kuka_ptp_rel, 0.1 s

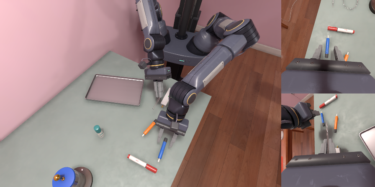R joints -22 40 1 100 131 -12 78, 574 18 140, 55 34 -76, -12 -87 -48, 6. L joints -1 65 22 52 121 -48 34, 749 104 85, 50 -1 -87, -3 -100 0, 40. Torso joints 481. Camera 954 82 682, -53 -22 -82, -37 93 -1

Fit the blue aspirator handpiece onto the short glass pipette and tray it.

R: GRIP(0.1)
L: PTP_REL {A1 0.02, A2 0.52, A3 0.03, A4 -0.62, A5 -0.01, A6 0.02, A7 -0.25}
